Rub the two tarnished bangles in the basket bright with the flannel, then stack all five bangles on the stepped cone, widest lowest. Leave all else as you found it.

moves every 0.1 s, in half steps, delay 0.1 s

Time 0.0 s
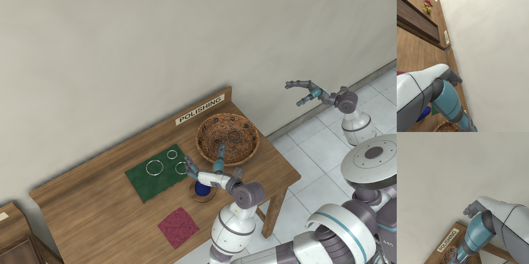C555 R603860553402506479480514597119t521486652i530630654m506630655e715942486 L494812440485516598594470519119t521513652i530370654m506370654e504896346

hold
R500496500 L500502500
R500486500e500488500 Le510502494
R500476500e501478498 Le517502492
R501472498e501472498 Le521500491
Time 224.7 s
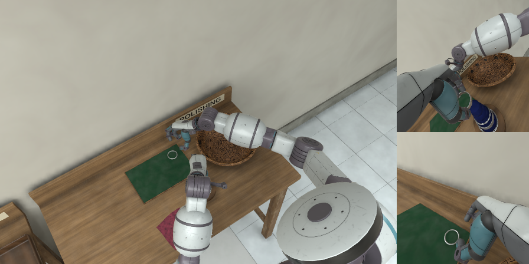C555 R457891503471590469426500567034t523521639i523596640m509555593e599846459 L489860447498597522511522403046t520477653i529411654m505410654e476885323

R483532473 L510548503
R490532483 L504546499
R496526491 L502534501
R499514498e500500500 L501522498
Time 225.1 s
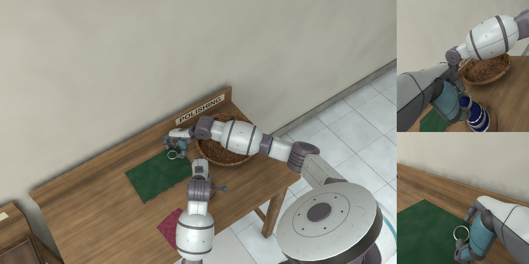C555 R454899497472591469426500567034t523521639i523596640m509555593e597850456 L491870448502597522511522403046t520477653i529411654m505411654e480888318

L500514494501500498500
R500500500 L500506494
hold
hold
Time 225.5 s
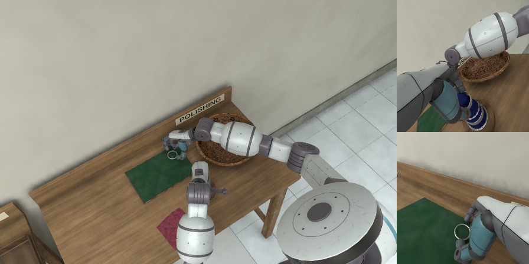C555 R453901497471591469426500567034t523521639i523596640m509555593e597850456 L491873447503597523511522403046t520477653i529411654m505410654e481889315

hold
hold
R498504501 L501504498
R496508501 L501510498
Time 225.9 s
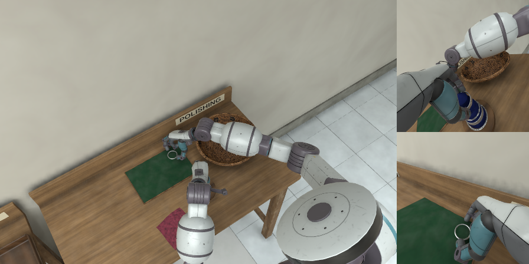C555 R453901496471591469426500567034t523521639i523596640m509555593e597850456 L492873447503597523511522403046t520477653i529411654m505410654e481889315

R496510499 L499512502
R498510499 L500510506t505462490
R498512499 L500506506
R497516497t500502497i500498497 L498506506
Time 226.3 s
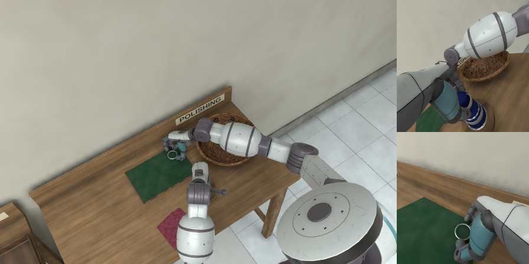C555 R453902497471590468426500567034t523521639i523596640m509555593e596850456 L492875447503597523511522403046t520477653i529411654m505411654e481889315

Rt500505495i501495495 L498508508490500499500
R499516498t501508495i502492495 L497512510480500499500
Rt500510498i502490498 L499512512474500497500
Rt500509499i501494499 L501512511472500497500e477472554
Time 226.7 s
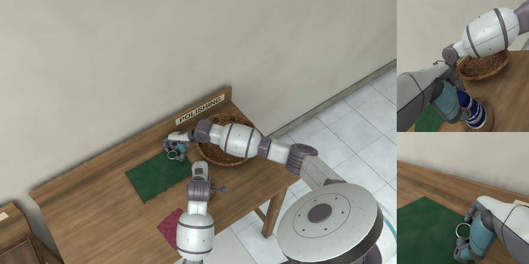C555 R452904496471590468426500567028t524525634i524591636m509555593e595851455 L491876448503599516511515402046t520478653i529411654m505411654e480888319

Rt499498503i500499500 L500504506480500497500e476476535
Ri500497498m500500498
Rt499500501i501496498m500499496
hold
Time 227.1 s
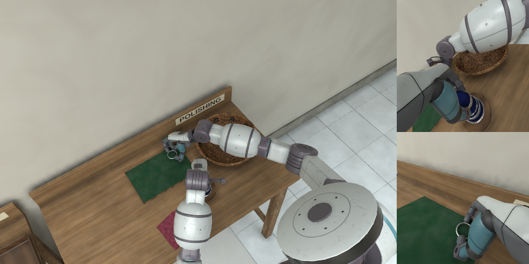C555 R452903496471590469426500567025t525527635i525589635m509555593e595850455 L491878449505600502511501401046t521478653i529411654m505411654e477884326

Rt499503497i501494499m500500496
Rm500500496
hold
Rm500500496
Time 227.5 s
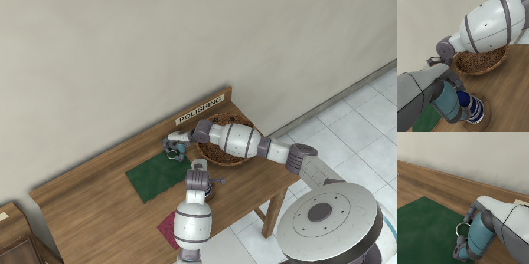C555 R452904496471590468426500567025t525526634i525588635m509554588e595851455 L491878449505600502511501401046t521478653i529411654m505411654e477884326

hold
Rm500500496
L500502500
Rm500500496 L502506501
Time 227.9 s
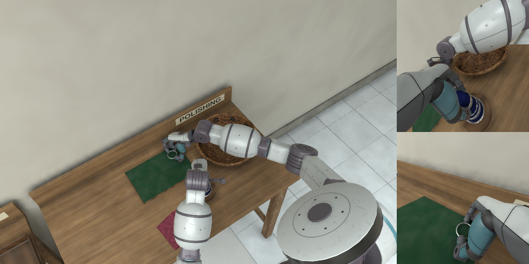C555 R452904496471590469426500567025t525526634i525589635m509554583e595851455 L491878449505600502511501401046t521478653i529411654m505411654e477884326

L502512501
L500512500
R502504501m500502498 L500510500t503470493i500519495m501510497
R502496501 Lt501490499i500506499m500504499
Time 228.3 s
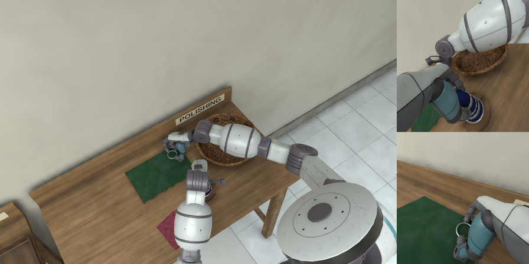C555 R452904496471590469426500567025t525526634i525589635m509554580e595851455 L491880449505600502511501401046t521478653i529411654m505411654e477884325

R502486501 Lt500501500i500499500m500499500
R500478500
R500474500t499502499i500495499m500500501 Li500499500m500499500
R500466500t499501499i500496499m500499503 Lt500500499m500499500
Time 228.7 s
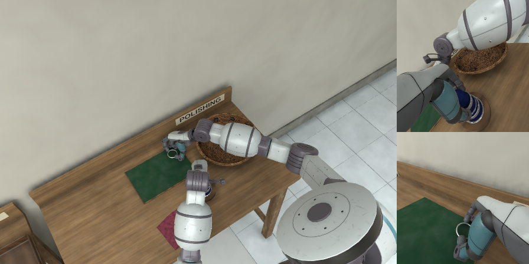C555 R452901496471591469426500567026t525526634i525589636m509556578e596850456 L491880449505600502511501401051t521480653i529409655m505410654e477884325

R502454501m500499505 L500498500t500502500i500497500m500497500
R508440494t500501499m500499505 L500478500t500505500i500493500m500493500
R519434484 L501452498t501505500i500491500m500492500
R538436465498498501500e554484517 L495424495502498501500t501502500i500495500m500495500
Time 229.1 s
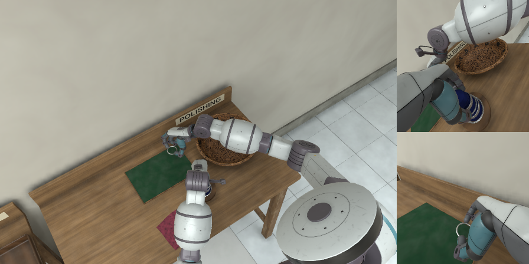C555 R453892496471591469426500568025t524526633i525589636m509555583e597847458 L491879449505600502511501401056t521482653i530406655m505406654e477884326

R560444448498496501500 L487414488506496502500t501499500i500499500
R572450439498496501500t500502499i501495498 L465428470515490504500t500501500i500497500m501497500
R574454433496496501500m500500499 L445454452526486505500t500505500i500494500m501494500
R575458429496494501500t500503499m500500498 L431478440529484506500m500494500
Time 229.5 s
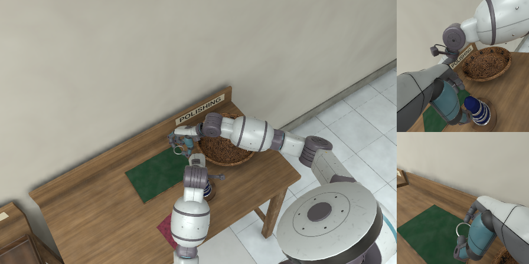C555 R464879486470590468425499567025t525526634i525588636m509555584e612845460 L488863446503600508515507401063t521484653i530401655m505401654e473881328

R573458429496494501500i501494498m500500497e585488500 L424490438531482506500i500496500
R576462432496496501500m500501497e585484500 L420500437525480507500m500498500
R578464432493496502500m500501497e584484496 L418506436519480505500
R578470434493494502500e581484493 L418510436514478502500
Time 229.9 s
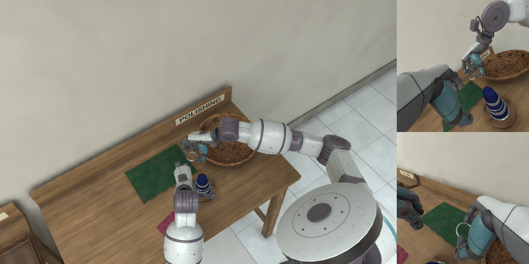C555 R480870471470589466424499565025t525526634i525588636m509555581e630844460 L472859434497596529527529408074t521489653i530395655m506395654e472886306

R571472436e575480491 L416510436510478501500
R555480449496496501500 L419512439504480499500
R538484465 L422512444501482498500
R519496482 L439514459497484497500
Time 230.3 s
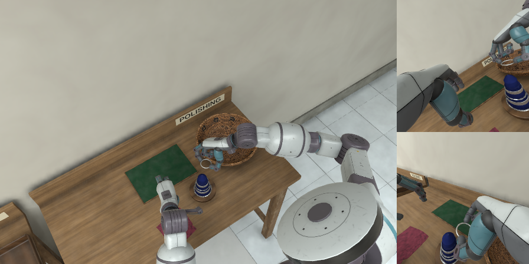C555 R495864458469588463422499563026t525526634i525588636m509556579e646840458 L454860421492593536540536416074t521489653i530395655m506395654e473887288

R505500495 L457508474496488499500
Rt500502499i501495499 L478504488
Rt499501499i500496499m500499502
R500500500500498500500m500499503
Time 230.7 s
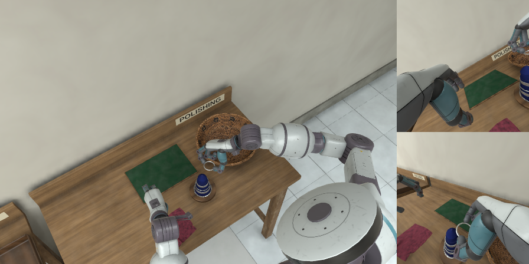C555 R497863456470587462422500562026t525526634i525588636m509556579e649839458 L444862414491594534547534419074t521489653i530395655m506395654e472887282

Rm500499504
Rm500500503
L500502500
hold
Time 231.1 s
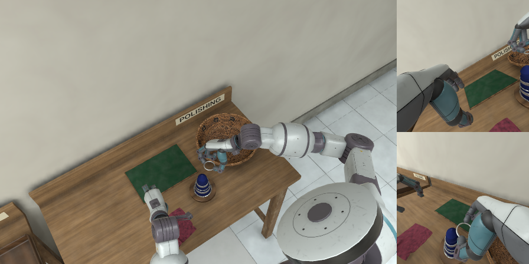C555 R497863456470587462421500562025t524526634i525588636m509555583e648839458 L444862414490594534547534419074t521489653i530395655m506395654e472887282

hold
R485506486505500497500
R471514469510500492500t500502499m500499501
R461526459515500490500
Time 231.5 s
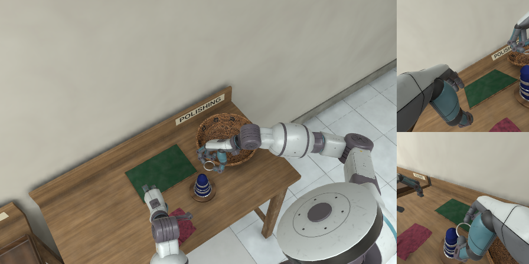C555 R497863455470588463421500562025t524526634i525588636m509555584e647840458 L445862414490594533547534419074t521489653i530395655m506395654e472887282

R461534460515500492500 L498500499
R476540475510500494500
R492540492
R502536501
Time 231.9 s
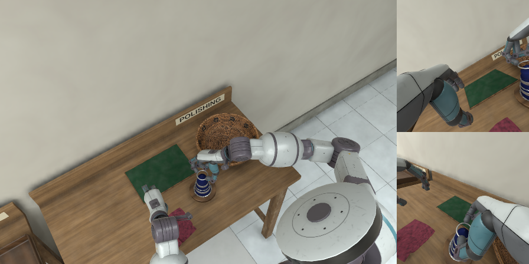C555 R489871448476593471421499562025t525526634i525588636m509554585e637846457 L444862414490594533547534419074t521489653i530395655m506395654e472887282

R502530501
R501528498
R501526498e505504497
R500516500t499501499
